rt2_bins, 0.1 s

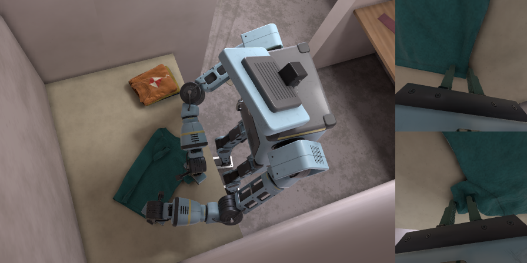R 326 132 25, -1 1 -100, 47 -88 -1, 26. L 537 286 21, 0 0 -100, -75 66 0, 29. Base. Camera 558 492 1670, -17 -33 -93, -97 20 11

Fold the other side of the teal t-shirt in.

0 129 126 129 128 128 128 194 130 127 128 128 128 128 188 128 128 128
